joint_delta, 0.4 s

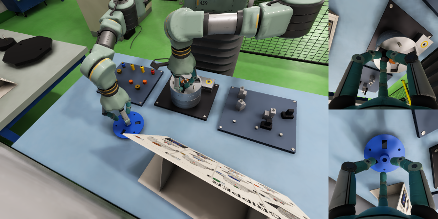R joints 88 11 -95 33 -119 103 51, 678 -177 61, 0 0 -100, -49 87 0, 39, tips 0 -28 147, 24 14 147, -24 14 147. L joints 95 12 -93 88 -117 106 -78, 499 -3 115, -3 -2 -100, -51 -86 3, 14, tips 0 17 146, 11 -6 145, -14 -8 146. Torso joints 372. Base. Camera 937 171 590, -52 -32 -79, -41 91 -10

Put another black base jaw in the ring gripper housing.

R500500500500500500500501t500500500i500500500m500500500 L500500500501500500500513t500505500i507495502m495497500
